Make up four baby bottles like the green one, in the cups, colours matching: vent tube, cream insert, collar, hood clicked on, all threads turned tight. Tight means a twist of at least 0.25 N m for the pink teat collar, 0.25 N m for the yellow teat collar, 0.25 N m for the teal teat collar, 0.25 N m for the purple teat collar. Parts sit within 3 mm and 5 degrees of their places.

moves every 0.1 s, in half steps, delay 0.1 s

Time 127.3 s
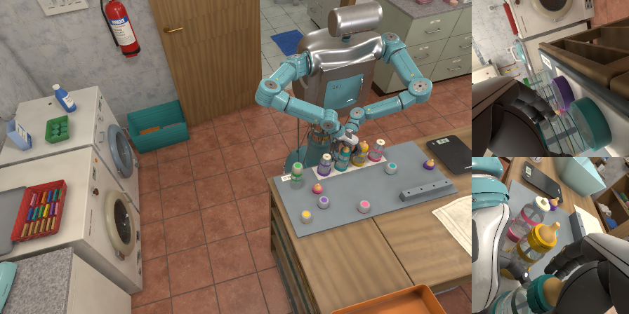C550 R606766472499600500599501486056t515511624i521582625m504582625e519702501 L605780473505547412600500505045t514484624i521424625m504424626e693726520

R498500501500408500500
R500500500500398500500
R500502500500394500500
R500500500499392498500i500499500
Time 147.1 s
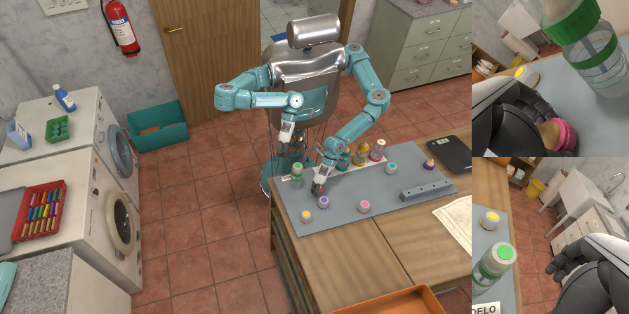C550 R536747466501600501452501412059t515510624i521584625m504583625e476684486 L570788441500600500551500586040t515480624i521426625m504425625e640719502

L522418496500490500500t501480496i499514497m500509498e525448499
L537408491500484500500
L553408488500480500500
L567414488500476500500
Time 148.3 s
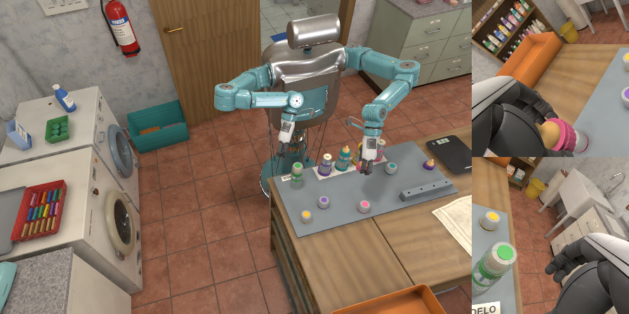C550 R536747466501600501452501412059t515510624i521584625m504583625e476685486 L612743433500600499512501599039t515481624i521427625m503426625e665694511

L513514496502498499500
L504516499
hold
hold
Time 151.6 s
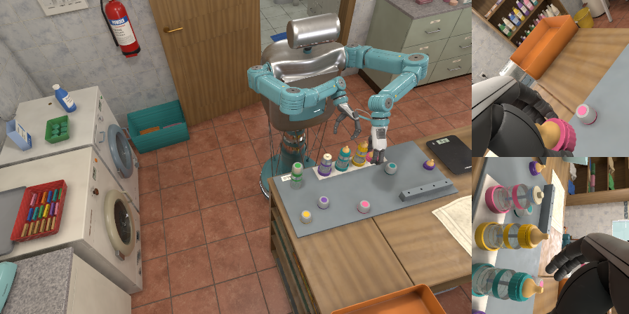C550 R607751486471576442591502458063t515508624i521586625m504586625e542696481 L624744448500600499494501600039t515481624i521427625m503426625e678692521

R540510515485466505500e512548498 L535506546500474500500
R540512515487464504500e508550500 L532508543502474499500
R542512515486464502500e506550500 L530508539502474499500
R546512513486466502500e507552502 L528508540502474499500
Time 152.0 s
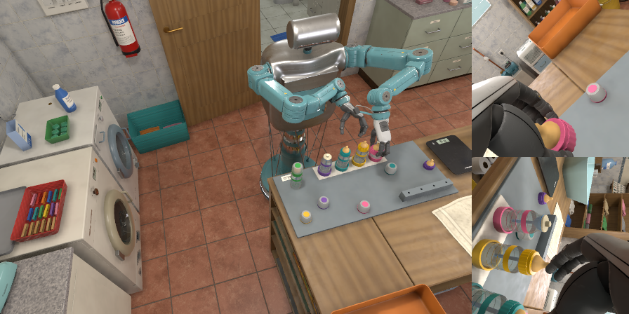C550 R616753488484569430598502479063t515508624i521586625m504586625e545707481 L630745456500600499477501597039t515481624i521427625m503426625e683691527

R549516517484466503500e507554504 L529508541500474500500
R551518518484464501500e506554507 L532508543500474500500
R555520517485464498500e505558509 L535510546502474499500
R560524518485464498500e506560513 L537510547502476499500
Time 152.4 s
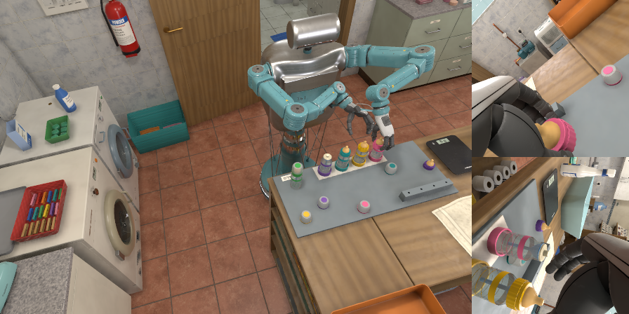C550 R627756491503560420600502505063t515508624i521586625m504586625e546719482 L637747465500600499459501591039t515481624i521427625m503426625e687691531

R564532518487466498500e507564517 L538512551500478500500
R564542518486468496500e506568521 L539514553500480500500
R546554513488472495500e493574519 L535514548502484499500
R526562505491476497500e476576518 L530514539502488499500
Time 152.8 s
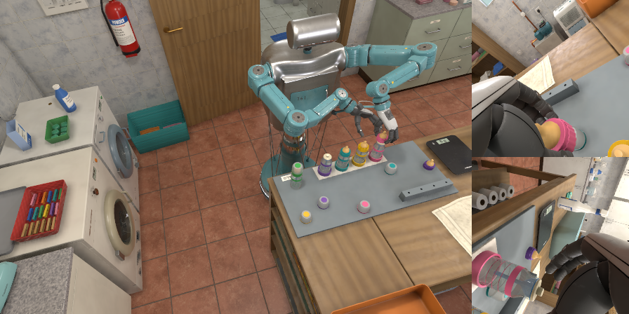C550 R641763495524551418596502529063t515508624i521586625m504586625e547733486 L645750477500600499445501583039t515481624i521427625m503426625e692693539

R514562490493482498500e468574518 L521516527502492499500
R512554476495488497500e468568520 L514516519500494500500
R514544462e477558521 L507518510
R517534453e486546523 L503518503
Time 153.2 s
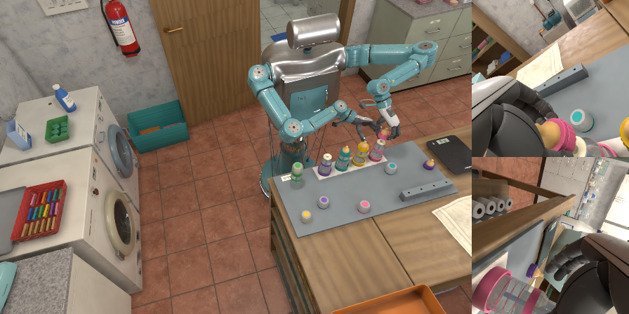C550 R645775492534547419592502540063t515508624i521586625m504586625e542748491 L649753482500600499440500580039t515481624i521427625m503426625e695695543

R518526457e494532521 L500512500502500499500
R514520464t500504500i500497500m500497500e500516513
R507512481t500506500i500494500m500495500
hold
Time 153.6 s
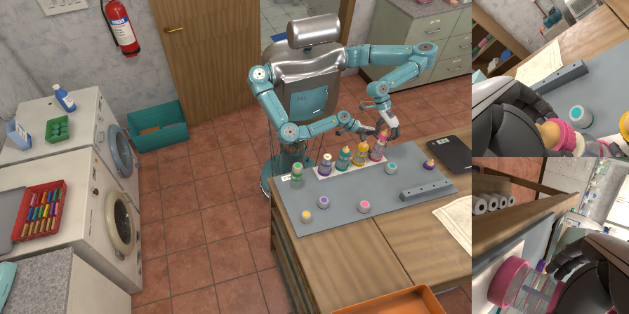C550 R649780484534547419592501540060t515510624i521584625m504585625e541752494 L649755482500600500440500580039t515481624i521427625m503426625e695695542

Rt500505500i500495500m500495500
Rt500504500i500495500m500495500
R500500500t500504500i500495500m500495500
Rt500499500i500501500m500495500
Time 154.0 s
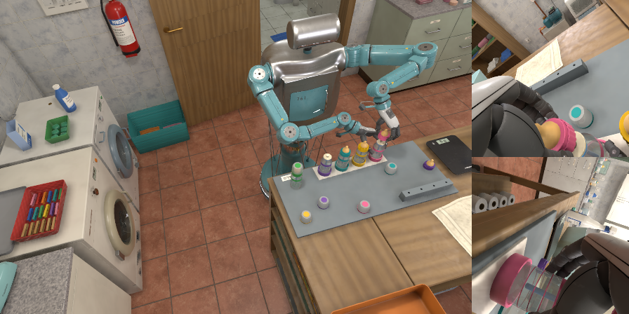C550 R649781484534547419592501540049t515514624i521578625m504578625e541752494 L649755482500600500440500580039t515481624i521427625m503426625e695695542

Rm500499500
Rt501508500i500495500m500499500
Rt501517498i500489499m500497499
Rt501522496i500485498m500493498
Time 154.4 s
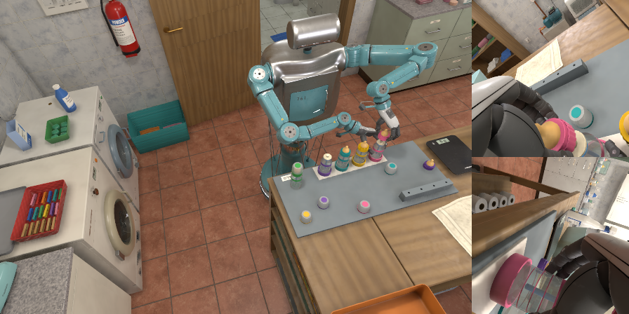C550 R649781484534547419592501540048t515515624i521578625m504577625e541752494 L649755482500600500440500580039t515481624i521427625m503426625e695695542

L500502500
Rt502521496i499484497m500491498 L498514499
L495526497
L497534497
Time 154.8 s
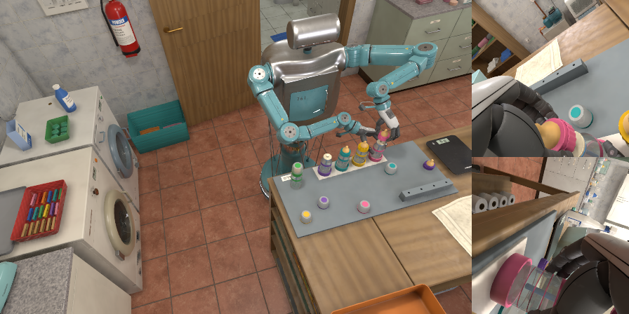C550 R649781484534547419592501540045t515516624i521577625m504576625e541752494 L648758482500600500440500580039t515481624i521427625m503426625e694696541

L499536498
L500532500t500479495m502508498
L500526500498508501500
L501516502500544500500
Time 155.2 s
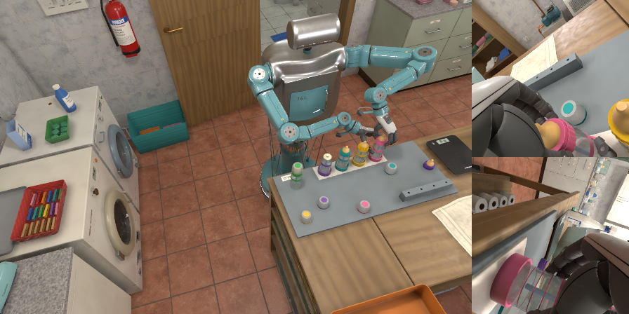C550 R649781484534547419592501540045t515516624i521577625m504576625e541752494 L648765482500600500442500581039t515481624i521427625m505426625e695700540

L499506502500584500500e538506578
L501506504500602500500
L501506504501604502500e527500577
L501506502501594502500
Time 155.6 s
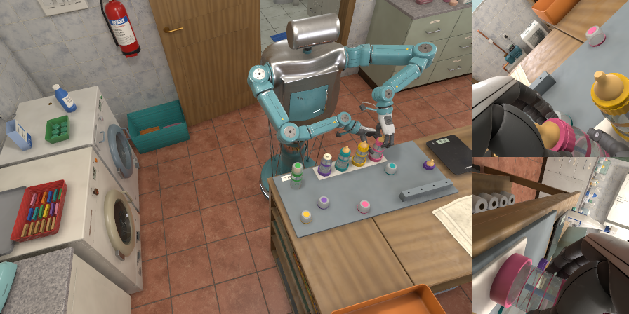C550 R649781484534547419592501540045t515516624i521577625m503576625e541752494 L648765482500600500495500600039t514481624i521428625m505426625e701701556

L501504502501582502500
L502504501500576500500
Rt501522496 L502506499500576500500
L502506499500576500500t502479495m500508498e498516486
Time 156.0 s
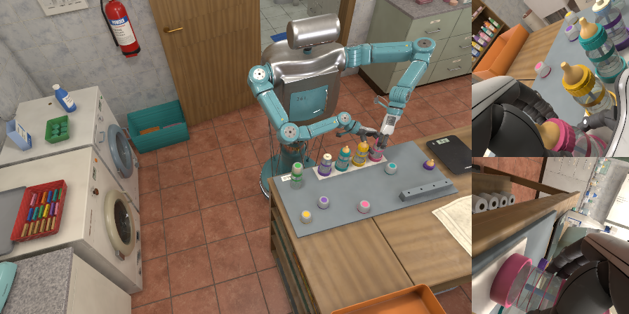C550 R649781484534547419592501540045t515516624i521577625m503576625e541752494 L648765483501600500559500581039t515481624i521428625m505426625e702701560

L502504499501578502500e494532473
L502504499501588502500
L502506499501600502500
L500506500500606500500
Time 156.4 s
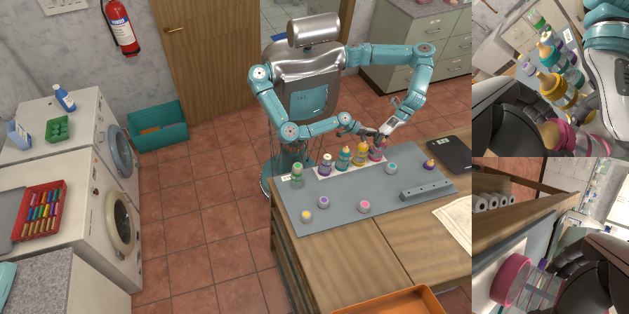C550 R649781484534547419592501539045t515516624i521577625m504576625e541751494 L649765483500600500595500530039t517481624i521427625m505427625e700706551

L501504498500608500500
R500500500 L502504499500610500500
L499504498500610500500t499484497i499510498m500506499e446500410
L499504498502610499500t500495500i500503500m500502500
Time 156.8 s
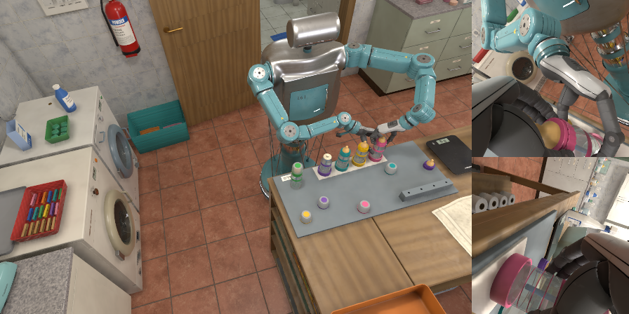C550 R649781484534547419592501539045t515516624i521577625m503576625e541752494 L649765483500600499592500462039t517481624i521427625m505427625e691708534

L501504496502602499500t500501500i500499500m500499500
L499504498502566499500t500501500i500499500m500499500
L500504500500518500500t499502500i500499500m500498500
L500500500500462500500t499502500i500498500m500497500e519496521
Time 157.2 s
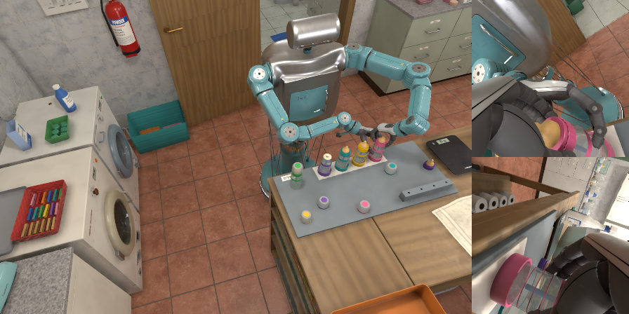C550 R649781484534547419592501539045t515516625i521577625m503576625e541752494 L649766482500600500556500417043t518483624i521425625m504425625e684708524

L498500501500418500500t499505500i500494500m500494500
L498500501500398500500t499505500i500493500m500494500
L499500502500394500500e556498582
L498498501500394500500t499502500i500498500
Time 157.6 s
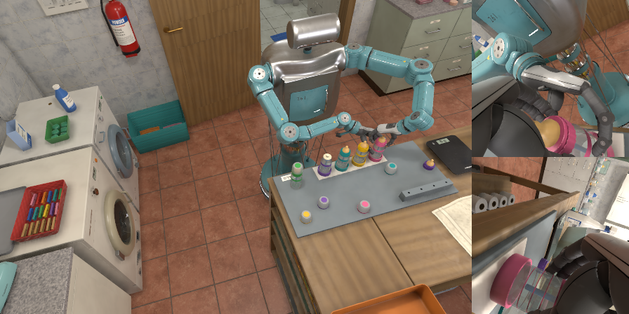C550 R649781484534547419592501540045t515516625i521577625m503576625e541752494 L649766483501600500596499472054t516488624i521418625m504419625e694708538

L498498501500394500500e542490586
L498498501498396501500t499500500
L498498501498400501500
L498500501499408502500
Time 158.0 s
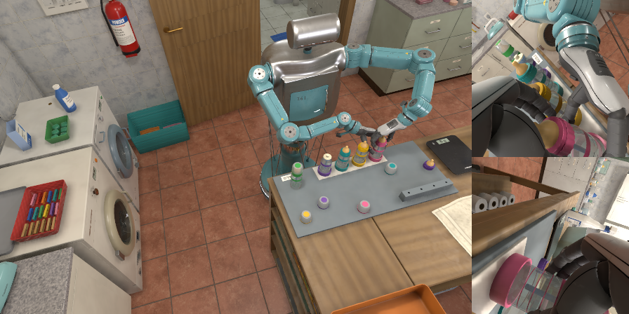C550 R649781484534547419592501540045t515516625i521577625m503576625e541752494 L649766483501600500592499539055t516489624i521418625m504418625e701706554

L499498498499416502500e510486539
L498500499500420500500
L498500499500422500500
L499500498500422500500
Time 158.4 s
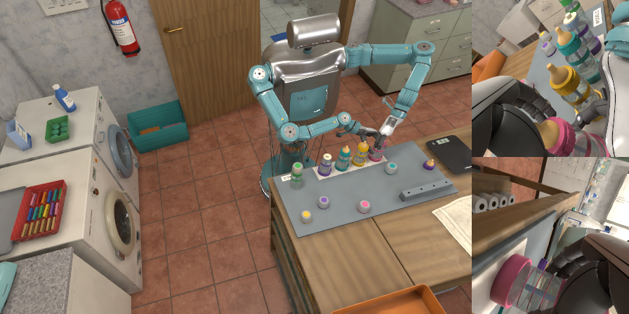C550 R649781484534547419592501540045t515516625i521577625m503576625e541752494 L648766483501600501553499585055t515488624i521418625m504418625e702704560

L502500499500418500500
L499498498498410501500
L499498496498402501500
L501498496498396501500
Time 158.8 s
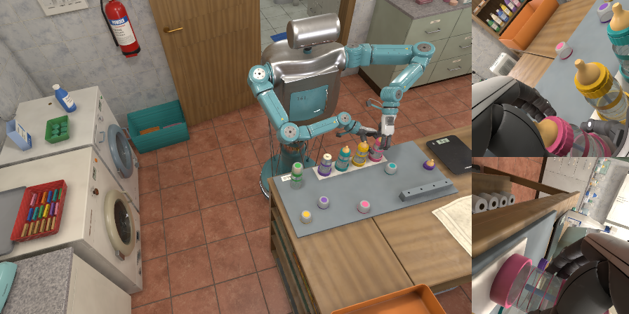C550 R649781484534547419592501540045t515516625i521577625m503576625e541752494 L648766483500600501493499600055t515488624i521418625m504418625e700705553

L501500496500394500500
L501500498500394500500e444496398
L499502498501394498500t500495500i500505500m500504500
L499502498501394498500m500505500e431474410
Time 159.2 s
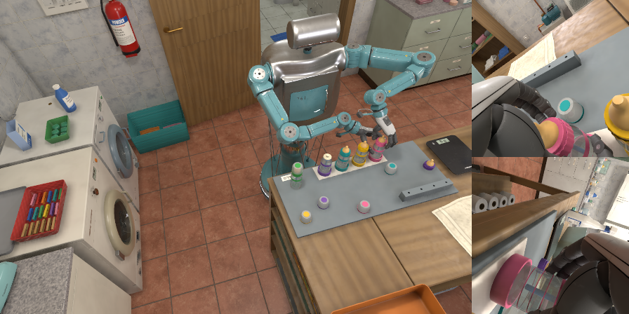C550 R649781484534547419592501540045t515516625i521577625m503576625e541752494 L649766482500600499419500558054t515488624i521419625m504419625e691705533

L500500500502410499500t500495500i500505500m500505500e438454433
L502496499499450498500t500496500i500505500m500505500
L501500502500484500500t500496500i500505500m500505500
Rt500522496i500486498m501493499 Lt500496500i500505500m499500500
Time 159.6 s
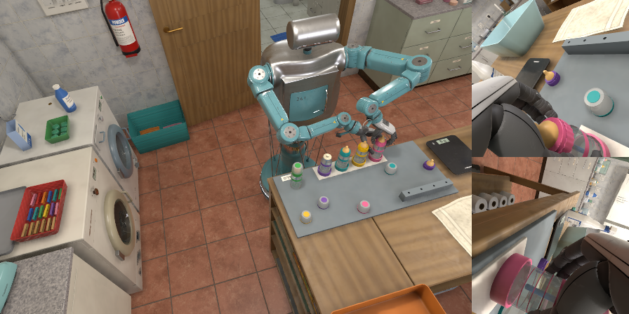C550 R649781484534547419592501540045t515516625i521577625m503576625e541752494 L649765482500600499402500521043t515483624i521425625m504424625e683699524

L500500500t500498500i500501500m500501500
L499500498502516499500t500490498i500505499m500504499
L500502500500556500500t501483497i499511498m500507498e526490532
L500502500500590500500t501480496i499513497m500508498
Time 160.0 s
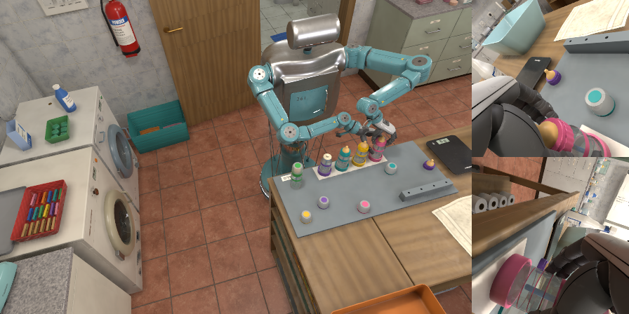C550 R649781484535547419592501540045t515516625i521577626m504576625e541752494 L649766481500600500405500530040t516480624i521426625m504424626e685698527

L499500502500604500500
L499500502500606500500t500480495i500514497m501509498e558502591
L499500502500606500500
L501500502501606502500
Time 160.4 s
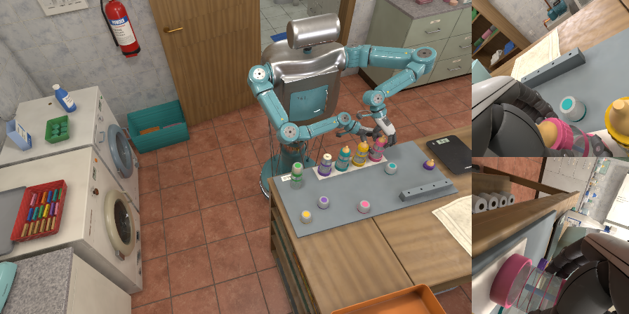C550 R649781484534547419592501540045t514516625i521577626m504576626e541752494 L648766482500600500451500587038t516480624i521427625m504425625e697699545

L501500502501602502500e534510586
L501502502501596502500
L500502500499586502500
L502502499499578502500
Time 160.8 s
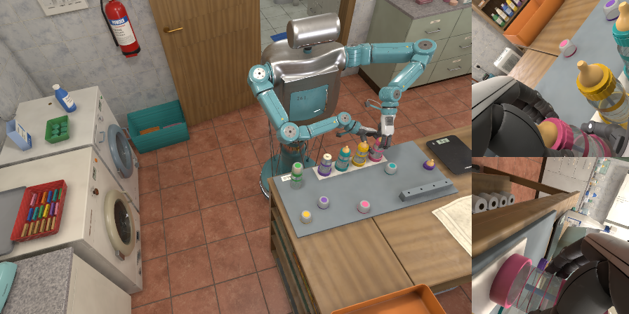C550 R649781484534547419592501540045t514516625i521577626m504576626e541752494 L648766483500600501529499596038t516480624i522428625m504426625e702700559

L502500499500574500500
Rt502522495 L502500499499572498500
L501502498498574501500e497524482
L502502499500580500500e495540470
